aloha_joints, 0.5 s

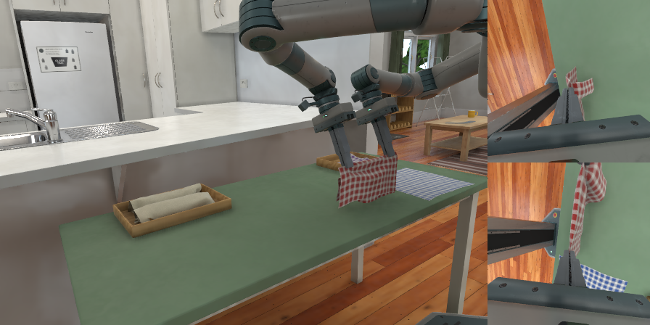R joints 64 8 -83 104 90 -97 6, 369 70 150, -41 0 -91, 91 0 -41, 2. L joints 91 51 -117 123 99 -76 -23, 370 267 150, -41 0 -91, 91 -1 -41, 2. Torso joints 739. Base. Camera -260 1013 413, 82 -51 -25, -54 -84 -5
[1.584, 0.892, -2.047, 2.150, 1.730, -1.320, -0.407, 0.02, 1.114, 0.144, -1.448, 1.820, 1.566, -1.688, 0.105, 0.01, 0.739, 0.000, 0.000, 0.000]

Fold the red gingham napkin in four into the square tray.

[1.550, 0.833, -2.058, 2.008, 1.755, -1.307, -0.497, 0.00, 1.101, 0.142, -1.455, 1.689, 1.553, -1.677, -0.025, 0.00, 0.739, 0.000, 0.000, 0.000]
